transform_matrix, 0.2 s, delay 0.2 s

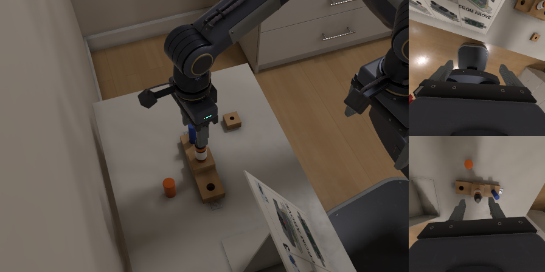R 575 -298 160, 1 0 -100, 0 -100 0, 54. L 375 -38 317, 0 0 -100, 0 -100 0, 110. Camera 815 228 951, -26 -52 -82, -87 49 -3
right matrix: 1.000 0.003 0.011 0.575 0.003 -1.000 -0.001 -0.298 0.011 0.001 -1.000 0.160; gripper: 0.054
left matrix: 1.000 0.000 -0.002 0.375 0.000 -1.000 0.002 -0.038 -0.002 -0.002 -1.000 0.317; gripper: 0.110

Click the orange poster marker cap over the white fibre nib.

right matrix: 1.000 0.003 0.002 0.636 0.003 -1.000 0.003 -0.283 0.002 -0.003 -1.000 0.112
left matrix: 1.000 0.000 -0.001 0.376 0.000 -1.000 0.001 -0.038 -0.001 -0.001 -1.000 0.317
